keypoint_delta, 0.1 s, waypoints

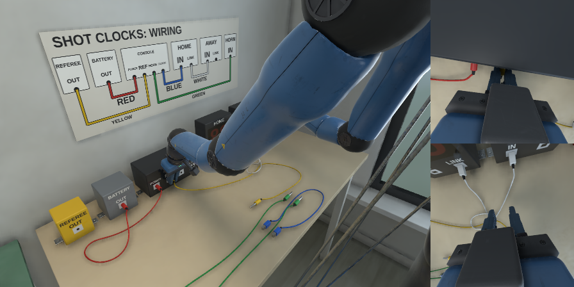R 203 529 980, -27 93 26, 71 0 70, 31. L -186 589 767, -26 93 26, 71 0 71, 12. Base. Camera 640, -1 49 87, 100 3 0

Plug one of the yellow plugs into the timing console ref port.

R500500501499499498499500498 L500501500513499514486499487 B499500500
